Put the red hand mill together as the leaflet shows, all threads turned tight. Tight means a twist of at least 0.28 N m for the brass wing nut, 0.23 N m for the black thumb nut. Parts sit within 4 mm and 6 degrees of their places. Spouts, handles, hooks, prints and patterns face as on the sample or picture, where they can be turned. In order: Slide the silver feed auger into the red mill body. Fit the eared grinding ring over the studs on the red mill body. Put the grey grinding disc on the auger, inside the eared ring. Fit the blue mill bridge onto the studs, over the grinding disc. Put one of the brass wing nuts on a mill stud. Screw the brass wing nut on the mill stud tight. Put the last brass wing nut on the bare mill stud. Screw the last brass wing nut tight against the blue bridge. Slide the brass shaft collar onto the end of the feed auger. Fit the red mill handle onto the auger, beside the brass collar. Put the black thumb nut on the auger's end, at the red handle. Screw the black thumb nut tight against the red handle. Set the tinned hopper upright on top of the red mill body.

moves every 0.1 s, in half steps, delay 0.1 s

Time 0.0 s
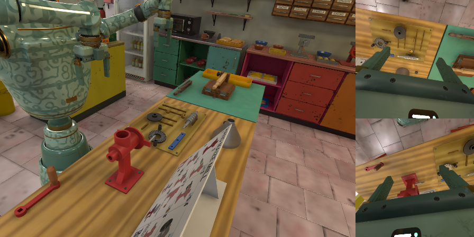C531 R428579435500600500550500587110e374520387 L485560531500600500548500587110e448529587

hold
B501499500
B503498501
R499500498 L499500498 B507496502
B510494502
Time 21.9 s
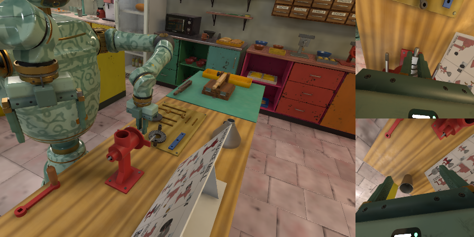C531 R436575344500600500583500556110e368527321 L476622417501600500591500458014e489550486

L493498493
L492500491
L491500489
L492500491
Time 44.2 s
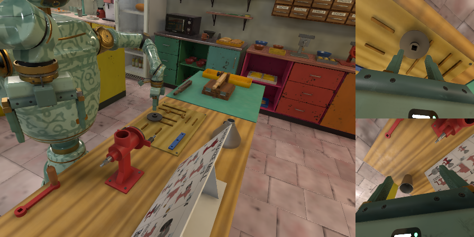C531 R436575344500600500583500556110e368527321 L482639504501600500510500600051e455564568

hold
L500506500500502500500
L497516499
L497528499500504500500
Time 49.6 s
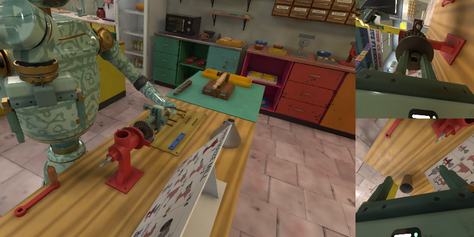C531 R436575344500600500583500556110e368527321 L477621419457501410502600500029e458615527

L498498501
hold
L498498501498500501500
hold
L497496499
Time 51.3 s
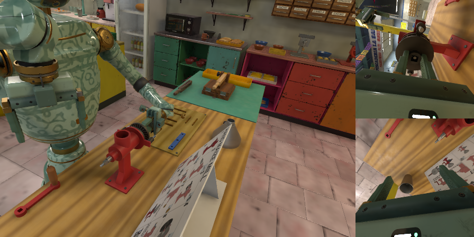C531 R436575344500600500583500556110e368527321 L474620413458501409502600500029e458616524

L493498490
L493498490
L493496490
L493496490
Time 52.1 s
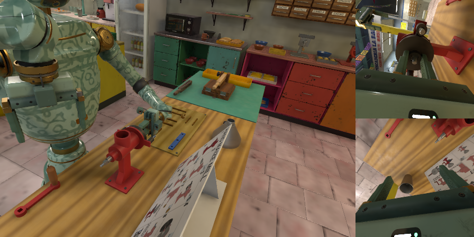C531 R436575344500600500583500556110e368527321 L472620409458501409502600500029e458617521

L498498501
hold
hold
hold
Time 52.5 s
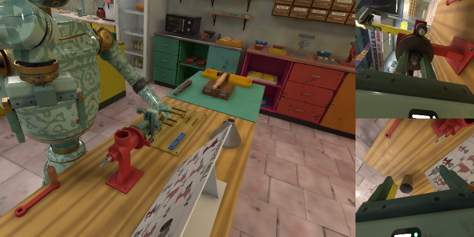C531 R436575344500600500583500556110e368527321 L472620409458501409502600500029e458617521

hold
hold
L500498500500500500518
hold
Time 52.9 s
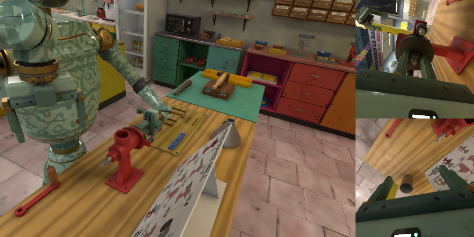C531 R436575344500600500583500556110e368527321 L472620409458501409502600500046e458617521

L498500501
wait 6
L498500501
hold
hold
L505500511
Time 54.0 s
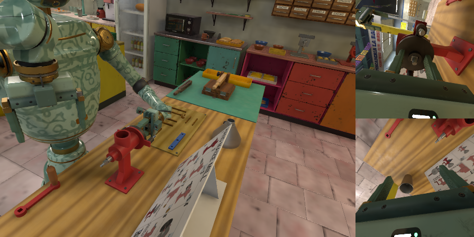C531 R436575344500600500583500556110e368527321 L472620409458501409502600500047e458617521

L511500524
L518500543
L526500555499500498500
L528502554502500492500
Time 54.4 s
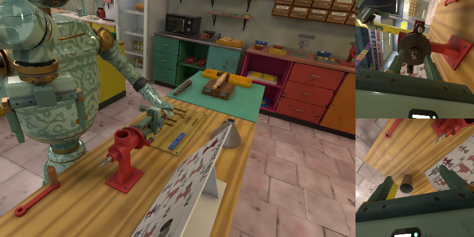C531 R436575344500600500583500556110e368527321 L476621417458501409503600500047e458615527

L524506544506500484500
L522510531508502476500
L520512520511504469500
L520514516513504468500
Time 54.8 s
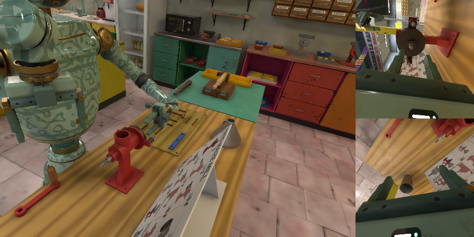C531 R436575344500600500583500556110e368527321 L481623425459514410520598506047e460610532

L520516516513504468500
L518516517513506465500
L518514517513508465500
L520514516514508467500
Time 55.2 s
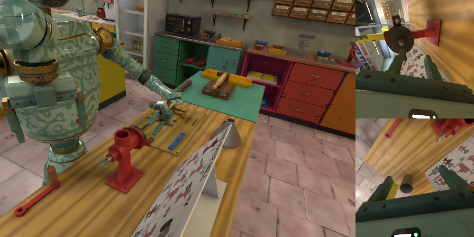C531 R436575344500600500583500556110e368527321 L486626428460533414544589513047e464606534

L520514516514510467500
L520514516514512467500
L519514519514512470500
L519514519514514470500
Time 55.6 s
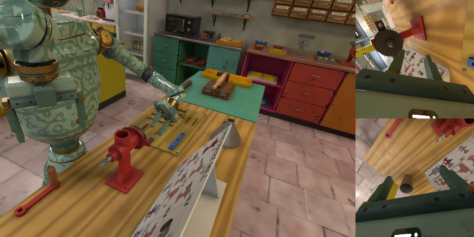C531 R436575344500600500583500556110e368527321 L490630432464551422566573517047e468602534

L521514517515514469500
L521514517515514469500
L519514519515516471500
L519512519516518473500
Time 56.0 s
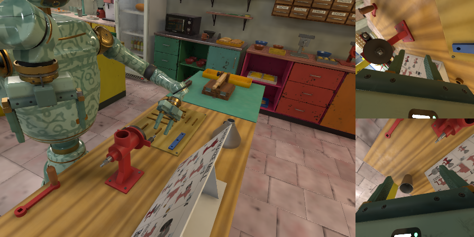C531 R436575344500600500583500556110e368527321 L495633436469567432582554516047e471598533

L520512520516518473500
L522514519516520473500
L520514520519520474500
L519512519517520475500
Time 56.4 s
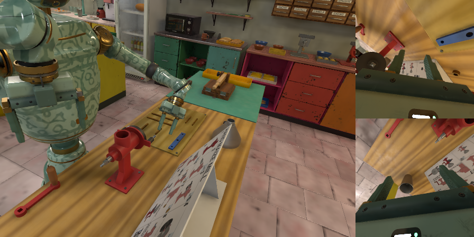C531 R436575344500600500583500556110e368527321 L499636440475580446593535508047e474595531

L519510519517522475500
L522510519518522476500
L522512519519522478500
L520512520520524480500
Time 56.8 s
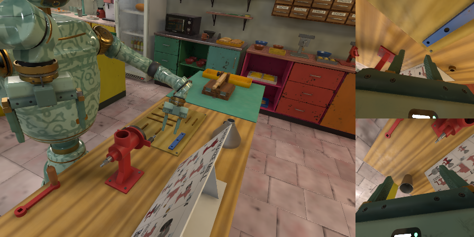C531 R436575344500600500583500556110e368527321 L504638444481589459598519497047e476593529

L520510520520524480500
L523510521520524480500
L520510520520526482500
L520510520521526484500
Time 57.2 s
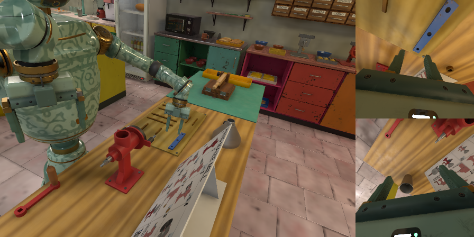C531 R436575344500600500583500556110e368527321 L509641449490597479597505477047e479591524

L523510521522524486500
L522508519522524486500
L518506517520522487500
L514506515515516490500
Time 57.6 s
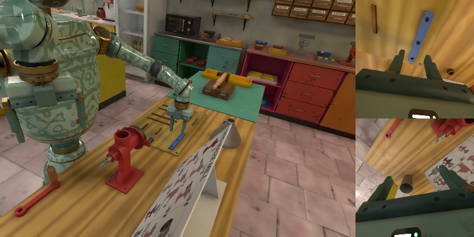C531 R436575344500600500583500556110e368527321 L514643453497600496592501460047e481589520

L508504509510512493500
L503500505
hold
hold
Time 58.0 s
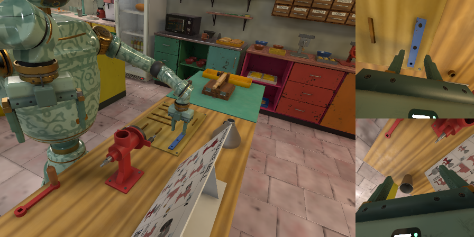C531 R436575344500600500583500556110e368527321 L515643455500600500590500456047e482589519

hold
L500506500
L500516500
L498528501
L498534501
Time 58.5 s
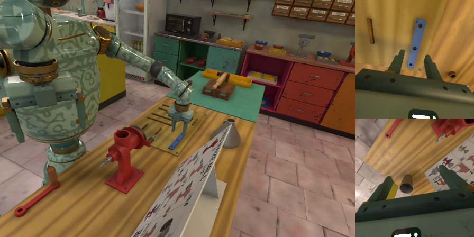C531 R436575344500600500583500556110e368527321 L515646455500600500590500456047e481591518

L501536502
L500532500500498500500
L497528499
L498522501
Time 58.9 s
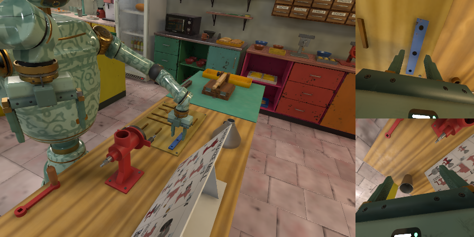C531 R436575344500600500583500556110e368527321 L515654455500600501590501456047e479594517

L500516500
L501510502
hold
hold
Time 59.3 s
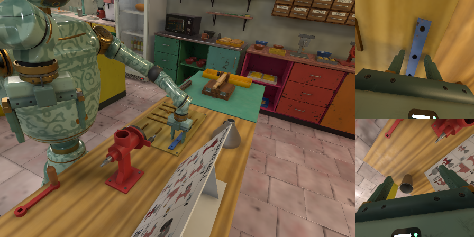C531 R436575344500600500583500556110e368527321 L515657455500600501590501456047e479595517

L499500498497500499460
L499500498498500501460
L498498501500500500471
hold
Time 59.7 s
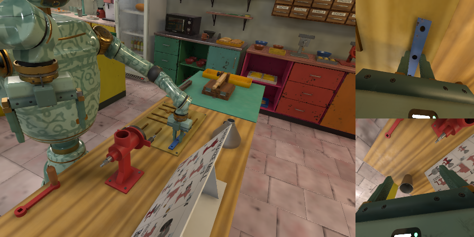C531 R436575344500600500583500556110e368527321 L515657455499600500590500456023e479595517

hold
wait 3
L500496500
hold
hold
